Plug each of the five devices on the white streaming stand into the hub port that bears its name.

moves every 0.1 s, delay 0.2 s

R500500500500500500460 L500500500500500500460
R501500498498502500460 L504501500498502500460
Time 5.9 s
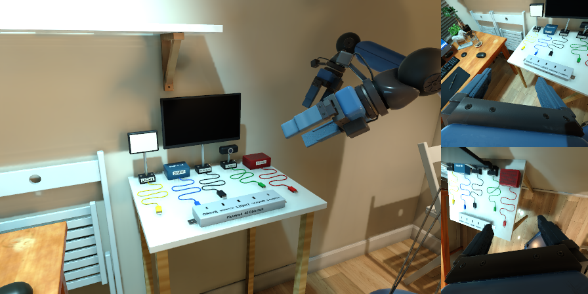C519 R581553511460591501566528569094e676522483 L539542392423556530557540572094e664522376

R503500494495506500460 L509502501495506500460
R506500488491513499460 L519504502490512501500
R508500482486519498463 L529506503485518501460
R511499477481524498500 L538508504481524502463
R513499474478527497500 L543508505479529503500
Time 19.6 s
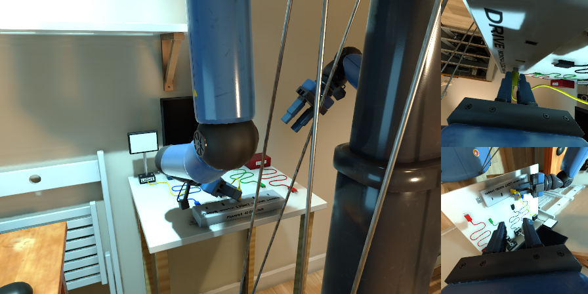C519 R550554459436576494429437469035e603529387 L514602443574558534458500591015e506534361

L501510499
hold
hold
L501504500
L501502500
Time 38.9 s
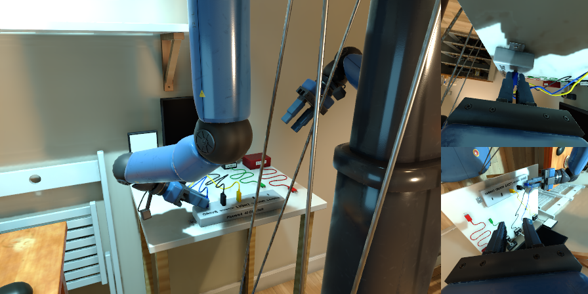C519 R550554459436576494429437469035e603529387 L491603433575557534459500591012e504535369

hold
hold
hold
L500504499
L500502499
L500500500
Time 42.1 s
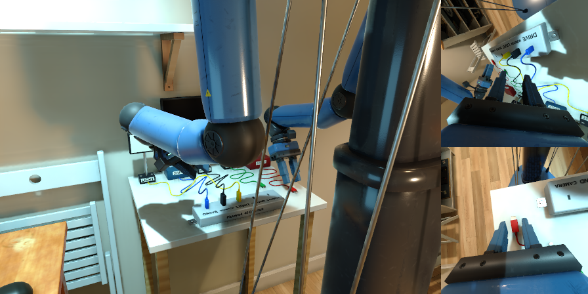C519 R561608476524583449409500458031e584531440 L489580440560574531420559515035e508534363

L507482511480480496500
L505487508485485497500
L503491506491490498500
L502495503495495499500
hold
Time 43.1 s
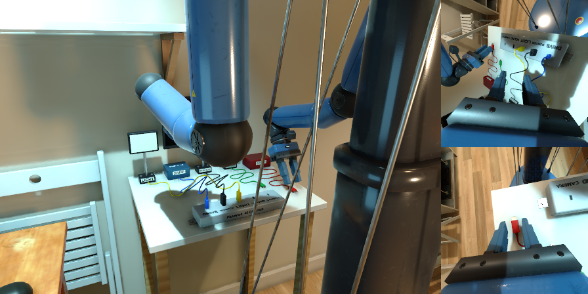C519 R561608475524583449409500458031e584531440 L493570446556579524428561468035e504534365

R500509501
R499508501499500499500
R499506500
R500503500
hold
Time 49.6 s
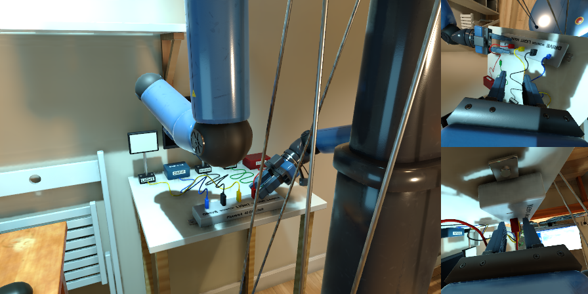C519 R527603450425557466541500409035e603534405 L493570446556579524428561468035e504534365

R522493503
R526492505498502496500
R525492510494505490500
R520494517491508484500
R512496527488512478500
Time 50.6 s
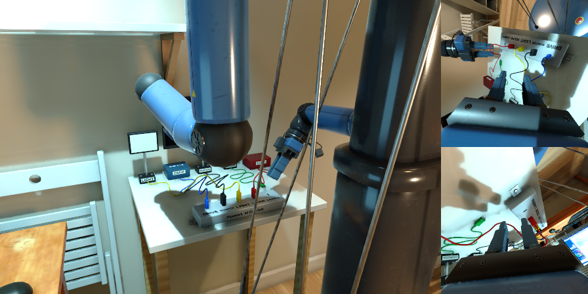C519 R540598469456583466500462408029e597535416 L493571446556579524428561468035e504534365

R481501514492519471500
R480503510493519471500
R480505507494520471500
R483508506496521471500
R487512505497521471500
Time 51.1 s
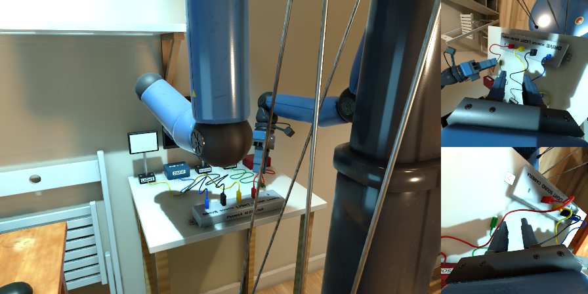C519 R530600476493592463446465423029e582532436 L493571446556579524427561468035e504534365

R492514504498519473500
R498514504499517478500
R505512505500513484500
R512508507500509490500
R517504509500505495500
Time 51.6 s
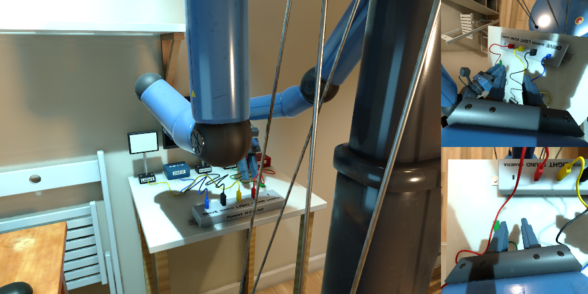C519 R527607479522588458415496448029e564522451 L492571446556579524428561468035e504534365

R519501509
R517500508
R512500506
R507500503
hold
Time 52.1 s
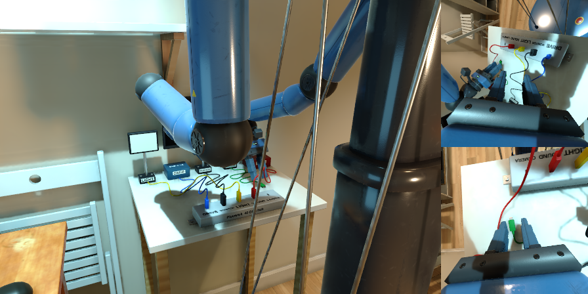C519 R535608483524587457412500452029e567522453 L493570446556579524428561468035e504534365

hold
hold
hold
R500502501500500499500
R500505501
R500508500499500500500
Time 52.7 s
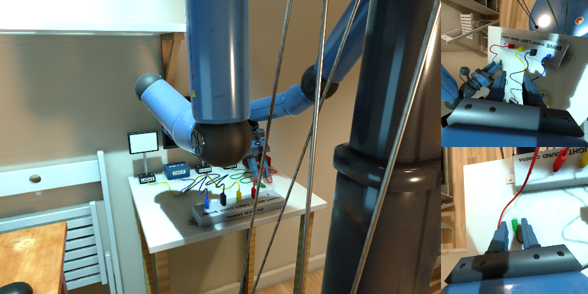C519 R536608484525587457412501452029e567522454 L493570446556579524428561468035e504534365

R500509500499500500500
R500507501499500500500
R500506500
hold
R500500500500500500500
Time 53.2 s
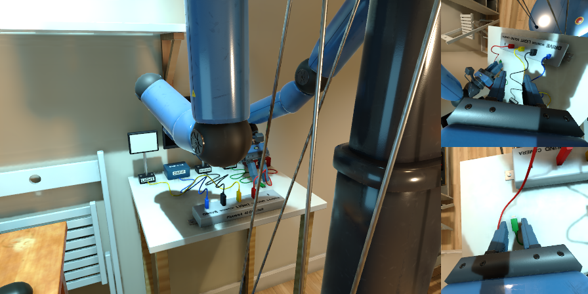C519 R536612484525586455412500452029e564519458 L493571446556579524428561468035e504534365

hold
R500500500500500500470
hold
hold
hold
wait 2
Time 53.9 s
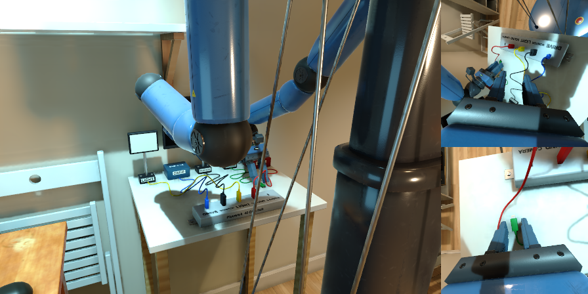C519 R536613484525586455412500452021e563518459 L493571446556579524428561468035e504534365

hold
hold
R499497501499499502500
R499493501498498505500
R498488502496495511500
R497484502494491518500
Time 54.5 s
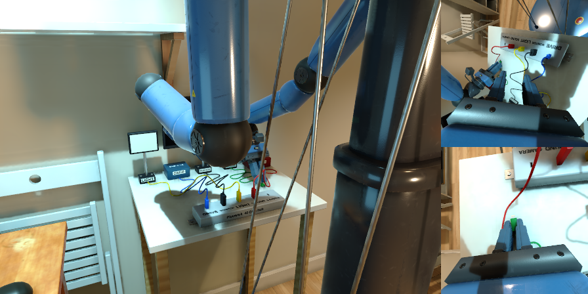C519 R535612484523586454413498451012e564518459 L493571446556579524428561468035e504534365

R496480503494487525500
R497478504494484530500
R499476502496483533500
R503476498499483534500
R511480489503483533500
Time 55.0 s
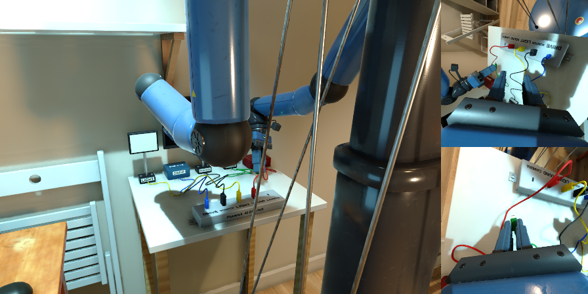C519 R534600486493584447441454434012e577526452 L493571446556579524428561468035e504534365

R519484480506483533500
R525489469509484533500
R527494462512485533500
R521499459515486532500
R512503460517488531500
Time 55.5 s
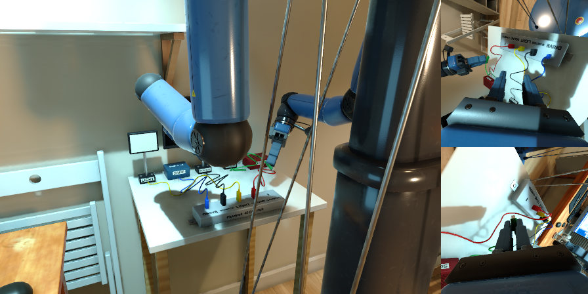C519 R545592474458575450500445417012e593534428 L493571446556579524428561468035e504534366

R499508465518490530500
R488513471519491529500
R482514480517493524500
R480513488514496519500
R485509494510497513500 L500500500
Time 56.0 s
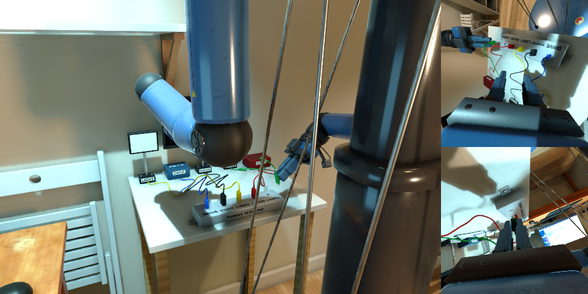C519 R544596457430560460536481409012e599534408 L493570445556579524428561468035e504534365

R491506498506499507500
hold
R499500500
hold
R500500499500499500500
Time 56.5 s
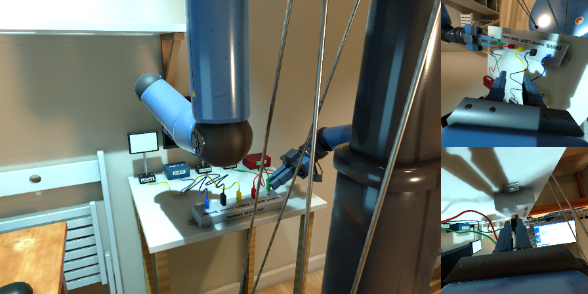C519 R538600455422552465541500409012e599534405 L493571446556579524428561468035e504534365

hold
hold
R500502500
R500504500
R500505500
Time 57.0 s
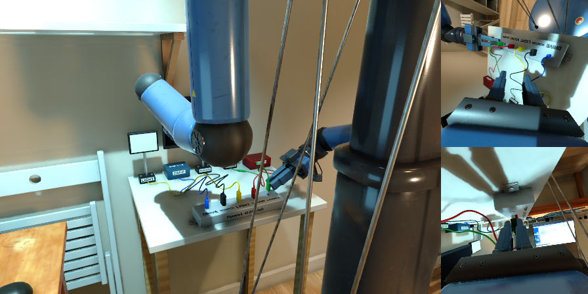C519 R538600455422552464541500409012e599534405 L493571445556579524428561468035e504534365

R500506500
R500506500
R500507500
R500509500
R500511499
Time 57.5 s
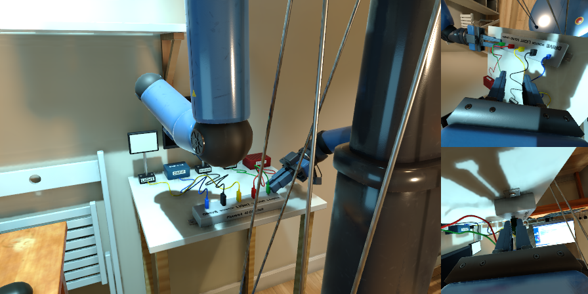C519 R538602455422551464542500409012e599534407 L493570445556579525427561468035e504534365

hold
hold
hold
hold
R500504500
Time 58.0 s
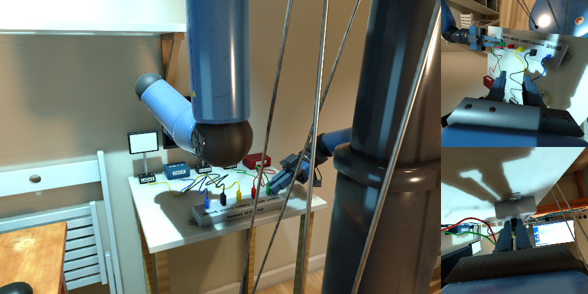C519 R538604455421550464542500409012e599534408 L493571445556579525428561468035e504534365

R500502500
R500501500
R500500500
R500499500
hold
hold
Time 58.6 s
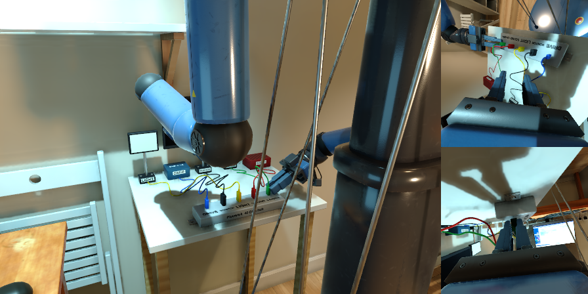C519 R538604455422552464542500409012e599534407 L493571445556579524428561468035e504534365

R500499500500500500523
hold
hold
hold
hold
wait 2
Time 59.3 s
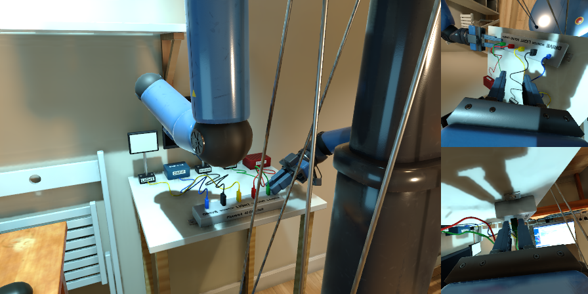C519 R538603455422552464541500409032e599534407 L493570446556579524428561468035e504534365

hold
R502500500
R507499502
R514493503499501499500
R518485503498503497500
R516475501495506493540
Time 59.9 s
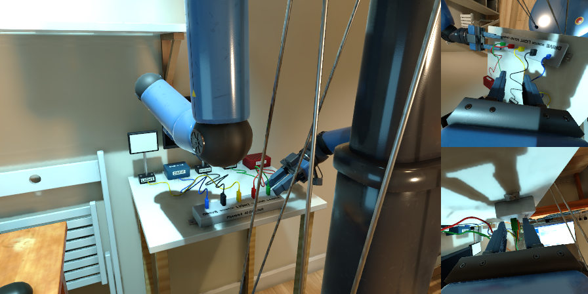C519 R540603455422552464541500409035e599534407 L493571445556579524428561468035e504534365

R510464499492510488540
R502454497489514484540
R494447496487517481540
R490446496486518480540 L500500500500500500540
R490449496487518481527 L500500500500500500540
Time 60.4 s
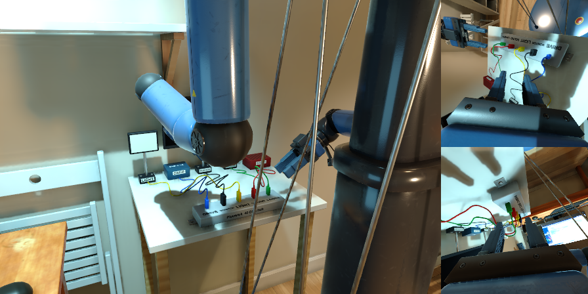C519 R546587456427562470525483405052e600532396 L493571446556579524428561468035e504534365

R491458497489516484500 L500500500500500500540
R493470498492511489500 L500500500500500500540
R496482498495506494500 L500500500500500500540
R498492499 L500499500500500500530
hold
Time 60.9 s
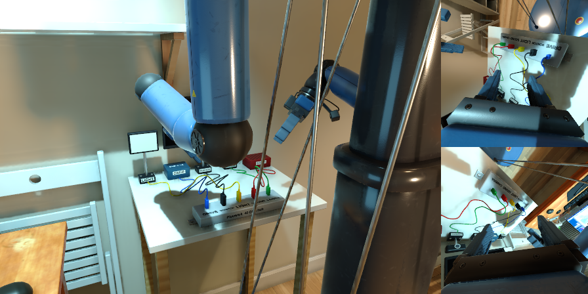C519 R542563454443578476487462409094e606532396 L493571445556579524428561468064e504534365

L500500500
hold
hold
hold
hold
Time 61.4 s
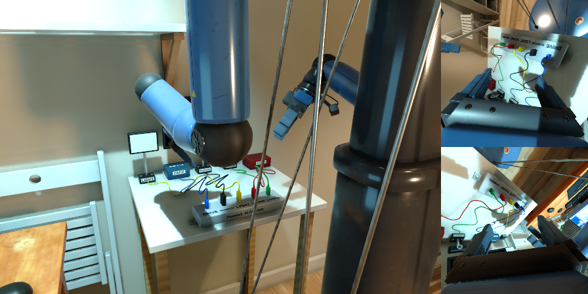C519 R542561454444579475484460410094e606532397 L493571445556579524428561469094e504534365

hold
hold
hold
hold
hold
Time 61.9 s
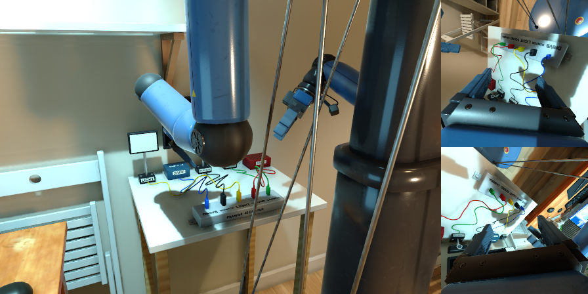C519 R542561454443579475484460410094e606532397 L493571445556579524428561468094e504534365

done
